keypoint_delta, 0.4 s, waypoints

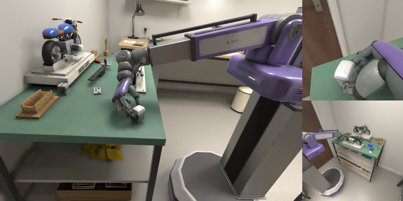R -21 308 466, 59 71 -39, -56 1 -83, 29, tips 15 26 122, 23 69 123, 6 69 122, -8 30 71, -16 31 62. Base. Camera 1201, 5 48 88, 99 -11 0

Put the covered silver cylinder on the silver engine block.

R502476507486506486502504510t503526490i499486497m499488496r500499494l500500496 B500500500
